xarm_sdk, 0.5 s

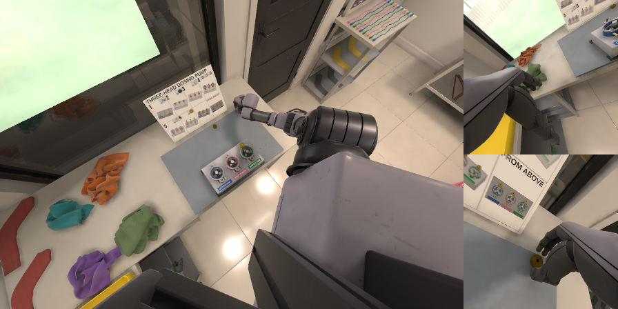R 338 -649 835, 0 0 -100, 71 -71 0, 36, tips 15 21 124, 23 72 125, 5 72 126, -11 40 66, -27 37 59. L 250 240 1022, 0 0 -100, -94 34 0, 96, tips 15 12 123, 26 -105 124, 5 -106 125, -16 -106 122, -40 -102 103. Base. Camera 177 -49 1732, 10 -30 -95, -94 -33 0
right.set_servo_cartesian([337.7, -648.8, 835.5, -179.8, -0.1, 45.1])
right.set_gripper_position(318)
right.move_thumb(15.1, 21.1, 124.2)
right.move_index(22.7, 71.9, 125.1)
right.move_middle(5.0, 72.0, 125.6)
right.move_ring(-11.3, 40.3, 66.0)
right.move_little(-27.0, 37.3, 59.0)
left.set_servo_cartesian([249.8, 239.9, 1022.2, 179.8, 0.2, -110.0])
left.set_gripper_position(850)
left.move_thumb(15.0, 12.0, 123.1)
left.move_index(25.9, -105.4, 124.4)
left.move_middle(5.0, -106.2, 125.3)
left.move_ring(-16.1, -106.3, 121.7)
left.move_little(-39.7, -102.0, 103.2)
base.move(0.0, 0.0, 0.0)

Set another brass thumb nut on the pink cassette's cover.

right.set_servo_cartesian([337.4, -647.9, 828.1, -179.8, 0.0, 45.1])
right.set_gripper_position(171)
right.move_thumb(15.2, 28.7, 124.2)
right.move_index(22.4, 64.1, 125.1)
right.move_middle(5.0, 61.6, 124.6)
right.move_ring(-11.3, 40.3, 66.1)
right.move_little(-27.4, 37.8, 58.3)
left.set_servo_cartesian([249.7, 240.0, 1022.3, 179.8, 0.2, -110.0])
base.move(0.0, -0.1, 0.0)
